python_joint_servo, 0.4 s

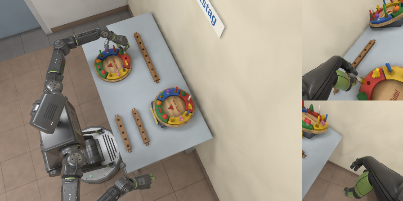R joints 59 111 -64 132 69 -48 44, 351 -430 235, 5 -1 -100, 99 -15 5, 60, tips 15 9 125, 24 84 126, 6 84 125, -10 40 66, -21 39 60. L joints 61 71 -62 71 101 -51 -31, 544 484 158, 6 -3 -100, -92 38 -6, 2, tips 14 -38 124, 24 -54 126, 6 -55 125, -10 -43 56, -22 -42 51. Torso joints 456. Base. Camera 347 -509 1712, 14 33 -93, 93 -37 1
right.servo_j([1.026, 1.940, -1.118, 2.304, 1.199, -0.840, 0.770])
right.gripper.move(0.060)
right.move_thumb(0.015, 0.009, 0.125)
right.move_index(0.024, 0.084, 0.126)
right.move_middle(0.006, 0.084, 0.125)
right.move_ring(-0.010, 0.040, 0.066)
right.move_little(-0.021, 0.039, 0.060)
left.servo_j([1.059, 1.238, -1.078, 1.243, 1.769, -0.889, -0.549])
left.gripper.move(0.002)
left.move_thumb(0.014, -0.038, 0.124)
left.move_index(0.024, -0.054, 0.126)
left.move_middle(0.006, -0.055, 0.125)
left.move_ring(-0.010, -0.043, 0.056)
left.move_little(-0.022, -0.042, 0.051)
torso.move(0.456)
base.move(0.000, 0.000, 0.000)

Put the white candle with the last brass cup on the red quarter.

right.move_index(0.024, 0.085, 0.126)
right.move_middle(0.006, 0.085, 0.125)
right.move_ring(-0.010, 0.040, 0.065)
left.servo_j([0.995, 1.219, -1.080, 1.223, 1.782, -0.822, -0.583])
left.gripper.move(0.000)
left.move_thumb(0.015, -0.049, 0.120)
left.move_index(0.022, -0.046, 0.123)
left.move_middle(0.006, -0.049, 0.123)
left.move_ring(-0.011, -0.043, 0.056)
